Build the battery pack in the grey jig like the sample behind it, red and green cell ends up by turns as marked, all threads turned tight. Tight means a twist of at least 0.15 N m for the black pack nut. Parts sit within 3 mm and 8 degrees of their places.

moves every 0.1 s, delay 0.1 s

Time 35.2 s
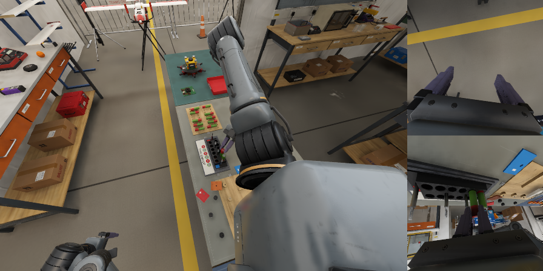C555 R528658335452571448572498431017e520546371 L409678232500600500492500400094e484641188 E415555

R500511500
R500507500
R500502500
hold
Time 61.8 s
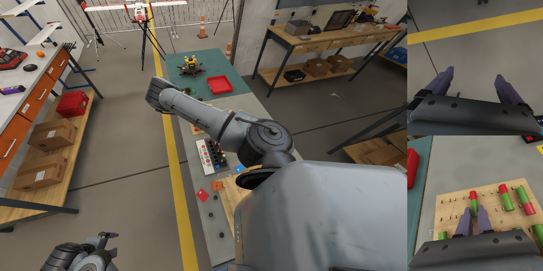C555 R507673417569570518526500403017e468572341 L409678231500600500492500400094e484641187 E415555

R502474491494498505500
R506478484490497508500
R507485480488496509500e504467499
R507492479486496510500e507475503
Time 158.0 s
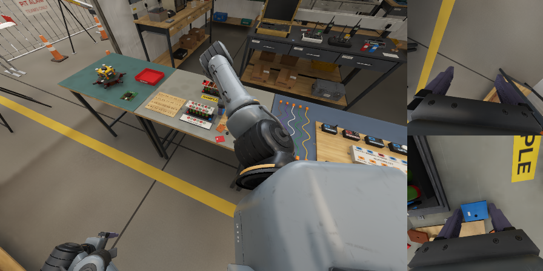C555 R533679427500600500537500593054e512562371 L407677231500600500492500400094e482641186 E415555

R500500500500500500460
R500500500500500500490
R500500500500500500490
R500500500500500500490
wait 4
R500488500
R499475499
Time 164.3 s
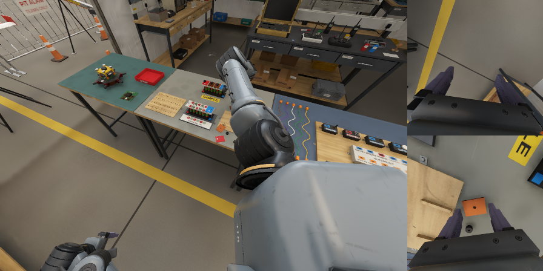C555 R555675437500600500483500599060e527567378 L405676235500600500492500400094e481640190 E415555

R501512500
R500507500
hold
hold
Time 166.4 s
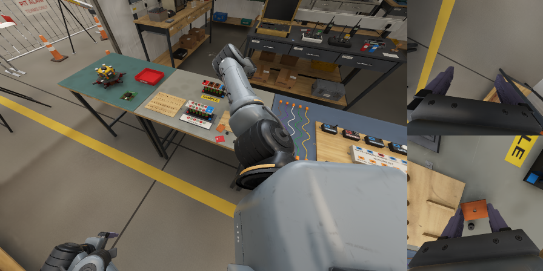C555 R552667436500600501487499599053e522563377 L406676235500600500492500400094e481640190 E415555

R463473487500511500500
R459478485500512500500
R457481485499513500500e469476484
R458483485499513500500e472476482
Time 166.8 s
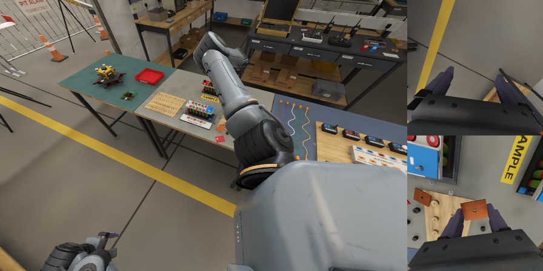C555 R533654429500600500507500600053e503550370 L405676234500600500492500400094e481640190 E415555

R457485485500513500500
R455487484500513500500
R455490484500514500500
R456495485500514500500
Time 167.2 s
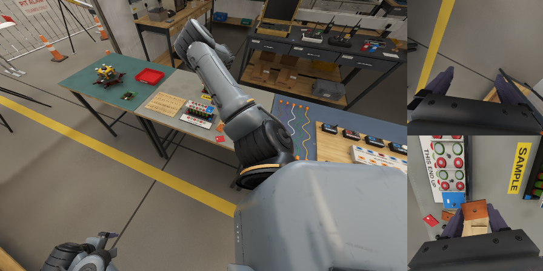C555 R514649423500600501527499596053e490541361 L405676235500600500492500400094e481640190 E415555

R459501486499512500500
R471507490499508500500
R485510494500505500500
R494508498
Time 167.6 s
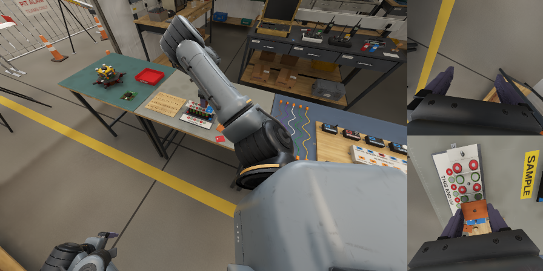C555 R501650418500600500539500592053e486540356 L405676235500600500492500400094e481640190 E415555

R498504499
R499502500
hold
hold
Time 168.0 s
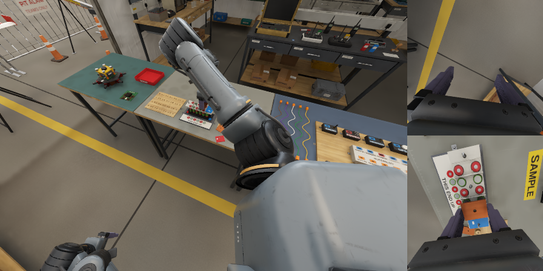C555 R500652418500600500540500591053e485541356 L406676235500600500492500400094e481640190 E415555

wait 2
R499501500500501500500
R498503501
R499505501501501499500
R500507500
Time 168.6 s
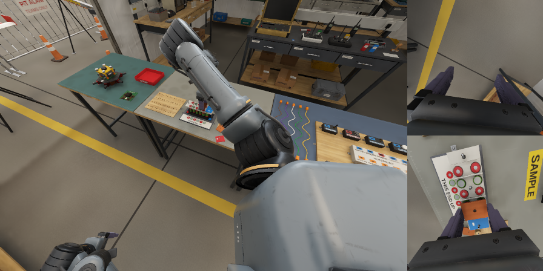C555 R500654418501600501542499591053e484542356 L406676235500600500492500400094e481640190 E415555

R499509499500500500500
R500510500
R501506501
hold
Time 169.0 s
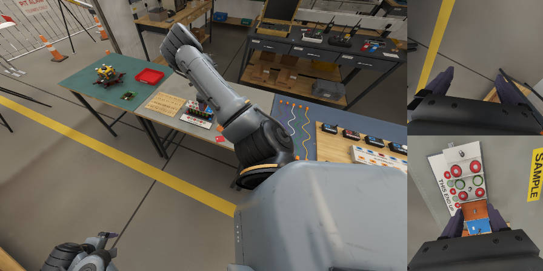C555 R500657418501600501542499591053e484544357 L406676235500600500492500400094e481640190 E415555

R499500500
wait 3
R500500500500500500510
R500500500500500500507
hold
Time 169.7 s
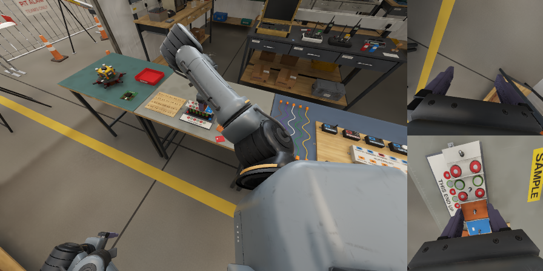C555 R500657418501600501542499591053e484544357 L406676235500600500492500400094e481640190 E415555

hold
R501494499
R502483497500501500500
R504477491500506500500e499479490
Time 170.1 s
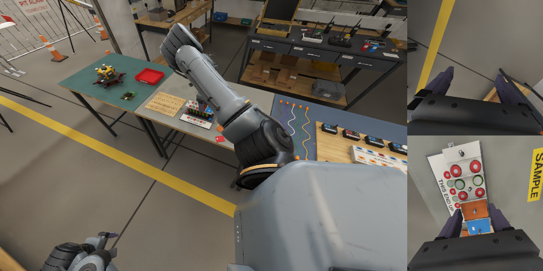C555 R500655418501600501542499591060e484542356 L406676235500600500492500400094e481640190 E415555

R510479480500512500500e499475487
R515484473500515500500
R517491470500517500500
R516498470500517500500
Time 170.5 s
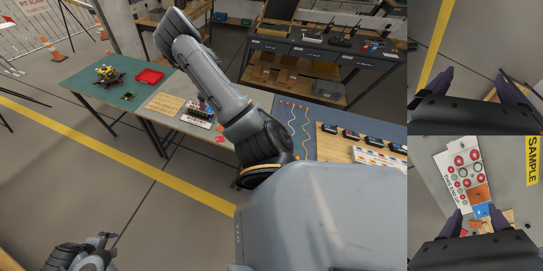C555 R505649407501600501555499584060e484535347 L407677231500600500492500400094e482641186 E415555

R515503471499517500500
R515506471499517500500
R516509471500517500500
R516513470500517500500
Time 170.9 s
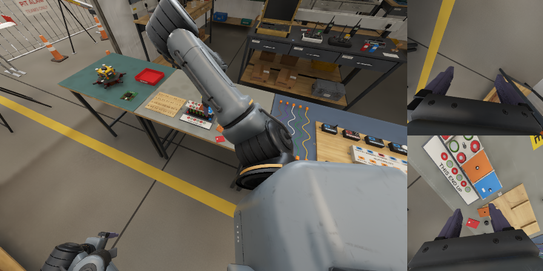C555 R513650392501600501577499564060e483530343 L407677231500600500492500400094e482641186 E415555

R516516470500517500500
R516519471500517500500
R516522471500517500500
R515527471499516500500
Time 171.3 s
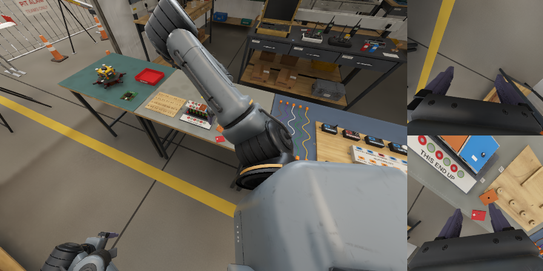C555 R520658379500600501591499541060e483533345 L407677231500600500492500400094e482641186 E415555

R515531472499516500500e510515518
R513529476500514500500
R509522483500510500500
R505513490500505500500
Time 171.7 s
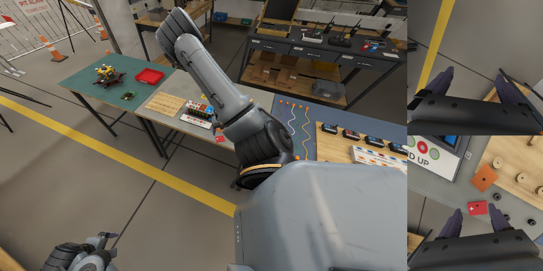C555 R525669371500600500598500520060e486538355 L406676235501600500492500400094e481640190 E415555

R502506495500502500500
R501503498500501500500
hold
hold
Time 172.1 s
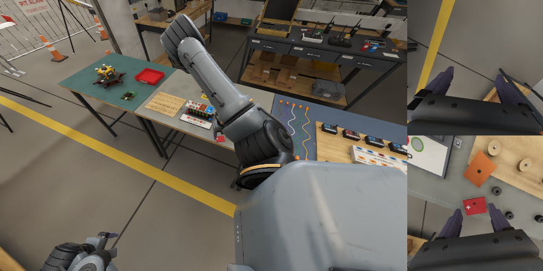C555 R526672369500600500599500516060e486539356 L406676235500600500492500400094e481640190 E415555

hold
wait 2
R500507501
R500513501
R500514500
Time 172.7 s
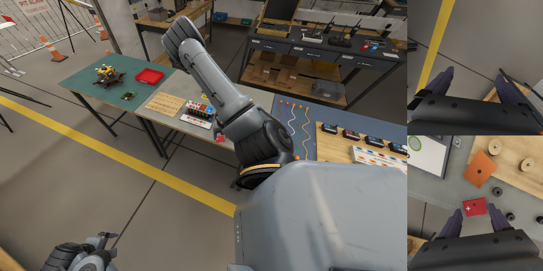C555 R526675369500600500599500516060e487542358 L405676235500600500492500400094e481640190 E415555

R500511500
R500507500
hold
hold
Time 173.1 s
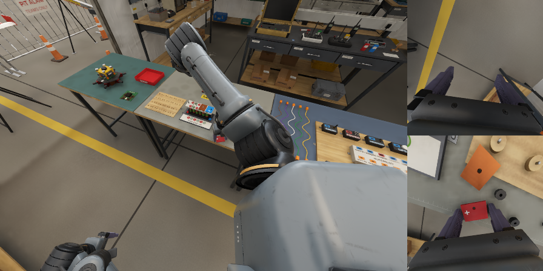C555 R526678369500600500599500516060e487544359 L406676235500600500492500400094e481640190 E415555

R500499500500500501460
R500499500500500501460
R500500500500500500460
hold
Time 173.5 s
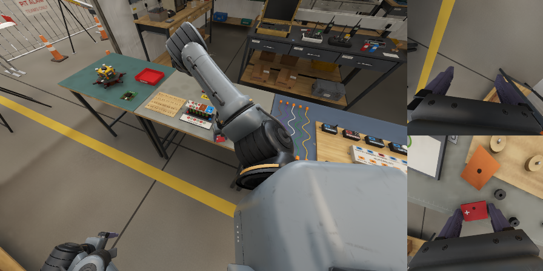C555 R526678369500600500599500516053e488544360 L406676235500600500492500400094e481640190 E415555

R499500500500500500490
R500500500500500500490
R500500500500500500490
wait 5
R500487500
R498474503500499500500
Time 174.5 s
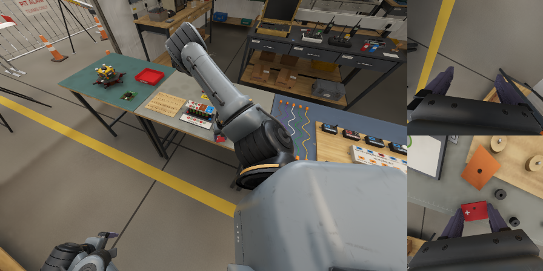C555 R526677369500600500599500516053e487542358 L406676235500600500492500400094e481640190 E415555

R490468512500494500500
R481467523500489500500
R474470532500485500500
R470475536500483500500
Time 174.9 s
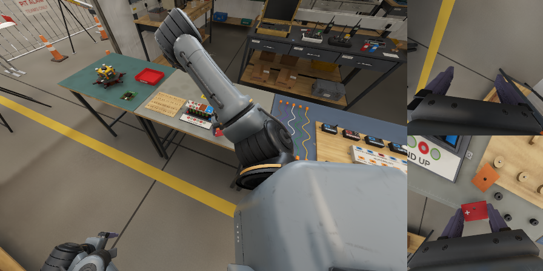C555 R520663376500600500596500527053e482533349 L405676235500600500492500400094e481640190 E415555

R469480537500482500500e496491490
R469483538500482500500e498495495
R469485538500482500500e498500499
R469487538500482500500e499503502
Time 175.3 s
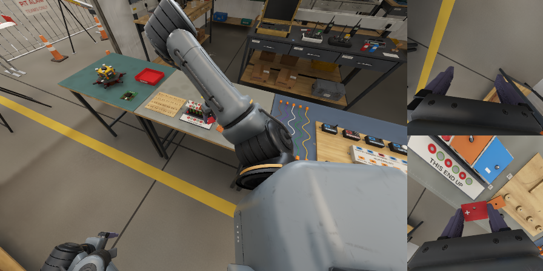C555 R506654393500600500585500553053e481531347 L406676235500600500492500400094e481640190 E415555

R469489537501482500500e501506505
R469490538501482500500
R468492538500482501500
R469494537500482501500
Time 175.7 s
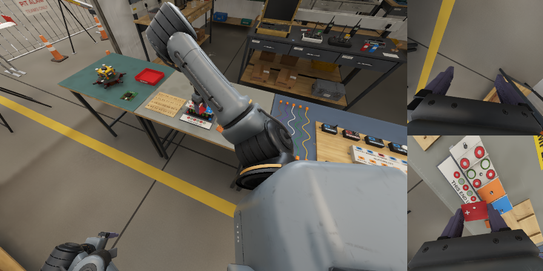C555 R493651406500600500567500574053e483536347 L407677231500600500492500400094e482641186 E415555

R470498537501482500500
R471502535501483500500
R479507526500488501500
R488511515500493501500
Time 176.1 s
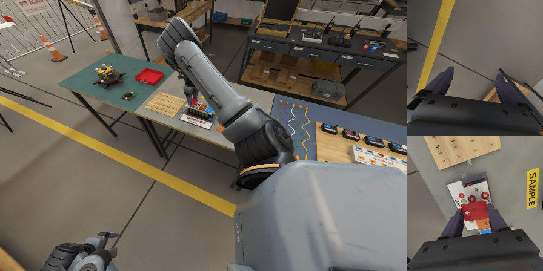C555 R480650422500600500545500589053e487545354 L407677231500600500492500400094e482641186 E415555

R494509507
R497505503501499500500
R499502501500499500500
hold
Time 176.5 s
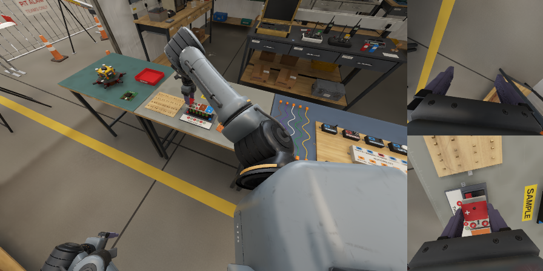C555 R478654425500600500541500591053e487548356 L407677231500600500492500400094e482641186 E415555

hold
hold
hold
R500501500500500499500
R500503500500499498500
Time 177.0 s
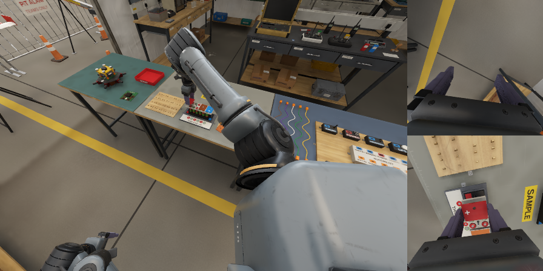C555 R478654425500600500541500591053e487548356 L407677231500600500492500400094e482641186 E415555

R500505500
R500506500
R500509500
R500511500
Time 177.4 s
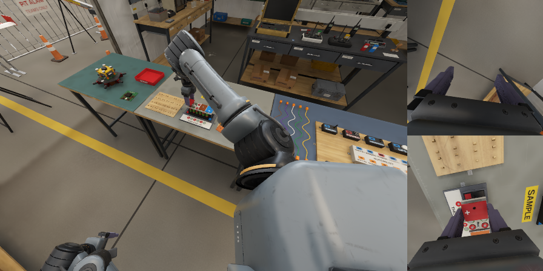C555 R478656425502600500540499592053e487551357 L407677231500600500492500400094e482641186 E415555

R500508500
hold
hold
hold
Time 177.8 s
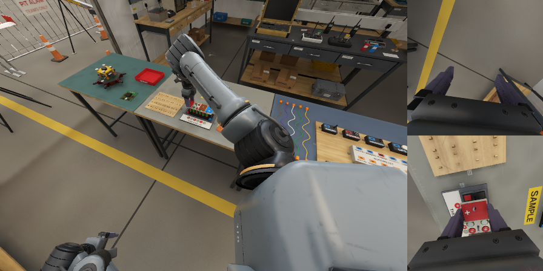C555 R478659425501600500540499592053e487552357 L407677231500600500492500400094e482641186 E415555

R500500500500500500510
R500500500500500500507
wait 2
R500498500
R501488499500499500500
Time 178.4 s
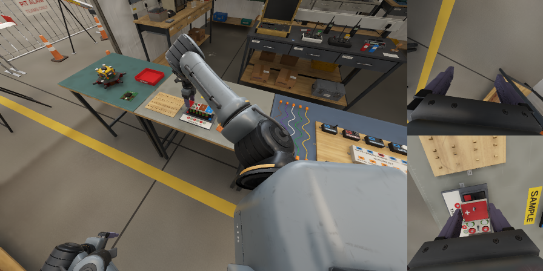C555 R478659425501600500540500592060e487552357 L407677231500600500492500400094e482641186 E415555

R504477496500497500500
R512470491500491500500
R520469485499486500492
R524474482499483500500
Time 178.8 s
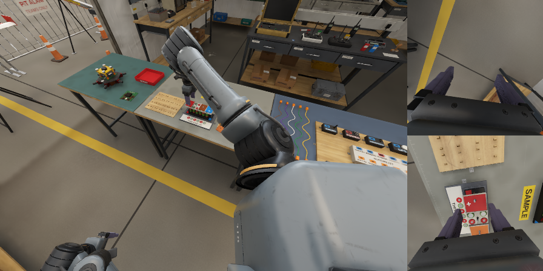C555 R482648422501600500531499595053e484543352 L407677231500600500492500400094e482641186 E415555

R524481482500482500500e492484485
R524488481500482500500
R525493481499482500500
R525498482499482500500
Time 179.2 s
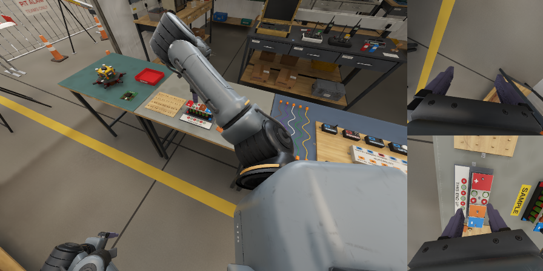C555 R492640414501600500504500600052e480538345 L407677231500600500492500400094e482641186 E415555

R525501482499483500500
R525504481499483500500
R524508481500482500500
R524512482500482500500
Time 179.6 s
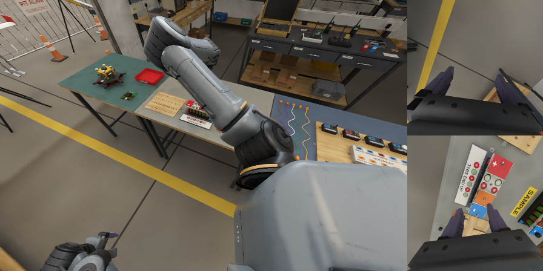C555 R503641405500600500477500597052e476541343 L407677231500600500492500400094e482641186 E415555

R525514482500482500500
R525517482500482500500
R524521481499482500500
R524527481499482500500
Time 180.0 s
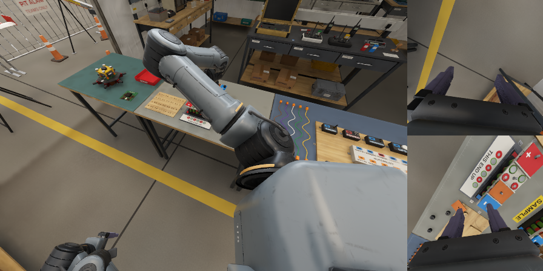C555 R514648398500600500451500587052e475547344 L407677231500600500492500400094e482641186 E415555

R524533482500483500500e503521511
R524537482500483500500
R522538483500484500500
R517531488500488500500
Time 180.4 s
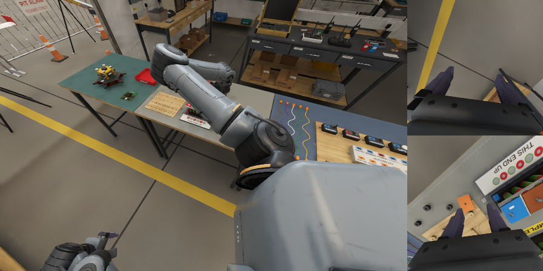C555 R523661390500600500432500574052e476555348 L407677231500600500492500400094e482641186 E415555

R511520492500492500500
R505510496500496500500
R502505498500498500500
hold
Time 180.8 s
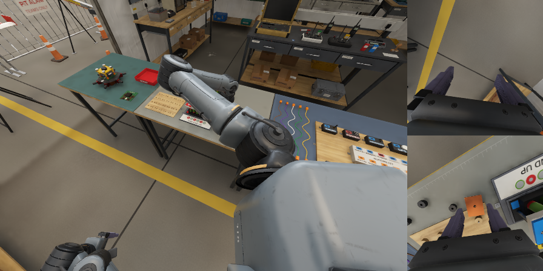C555 R529671386500600500423500564052e478563352 L407677231500600500492500400094e482641186 E415555

hold
R500500500
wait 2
R500502500503501499500
R500504500506501497500
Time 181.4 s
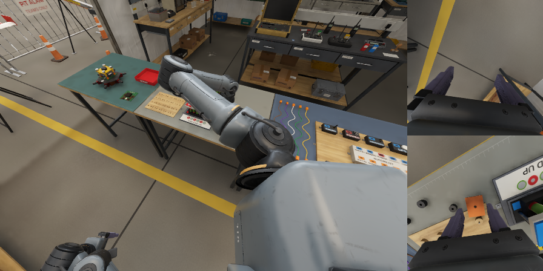C555 R529672386500600502423499564052e477563351 L407677231500600500492500400094e482641186 E415555

R500507499508500496500
R500510500509500496500
R500512501506500497500
R501513501
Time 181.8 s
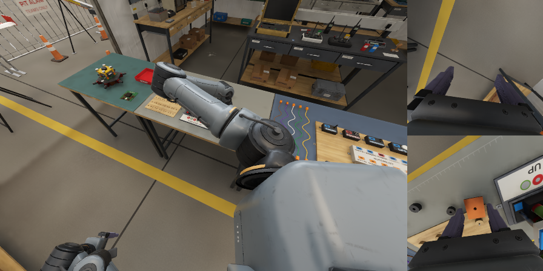C555 R529676386506599512423496563052e472566346 L407677231500600500492500400094e482641186 E415555

R500508501
hold
R500501501500500500460
R500500500500500500460
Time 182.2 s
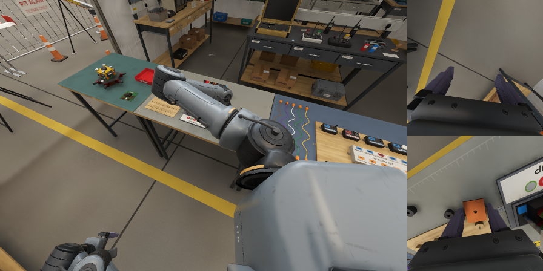C555 R529678386506599513423496563052e472568346 L407677231500600500492500400094e482641186 E415555

R500500500500500500460
R500500500500500500460
R500500500500500500490
R500500500500500500490
R500500500500500500490
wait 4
R500489500
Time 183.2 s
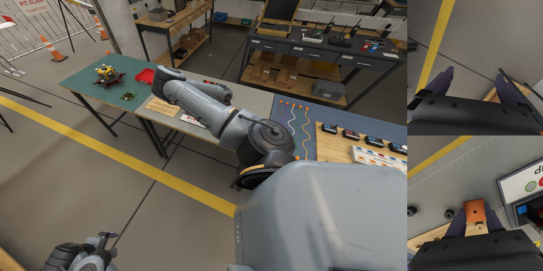C555 R529678386506599513423496563042e472568346 L407677231500600500492500400094e482641186 E415555

R499477501
R493467506499499500500e495477492
R487461511499498500500e497472491
R481460516498496501500e496475490
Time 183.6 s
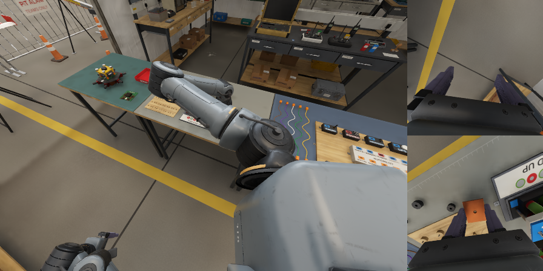C555 R527667388506599512422497563042e470559343 L407677231500600500492500400094e482641186 E415555

R477464520497495501500e497479491
R473469523497495500500
R470473525497495501500
R467478527497494501500
